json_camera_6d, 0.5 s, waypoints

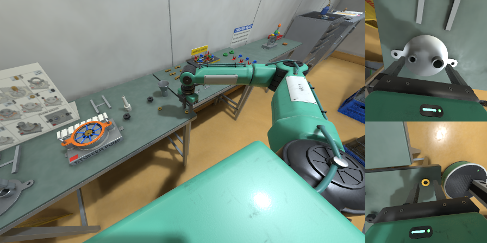R 26 -72 700, 0 64 77, 67 57 -47, 38. L -661 257 409, 0 65 76, 80 -46 39, 110. Base. Camera 523, 0 -64 -77
{"right": {"position": [0.026, -0.072, 0.700], "rotation": [0.743, -0.514, 0.427, 0.669, 0.574, -0.473], "gripper": 0.038}, "left": {"position": [-0.661, 0.257, 0.409], "rotation": [-0.600, -0.609, 0.518, 0.800, -0.458, 0.388], "gripper": 0.110}, "base": [0.000, 0.000, 0.000]}

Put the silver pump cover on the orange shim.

{"right": {"position": [0.026, -0.072, 0.700], "rotation": [0.743, -0.514, 0.428, 0.669, 0.574, -0.472], "gripper": 0.038}, "left": {"position": [-0.661, 0.270, 0.425], "rotation": [-0.600, -0.610, 0.518, 0.800, -0.458, 0.387], "gripper": 0.110}, "base": [0.000, 0.000, 0.000]}
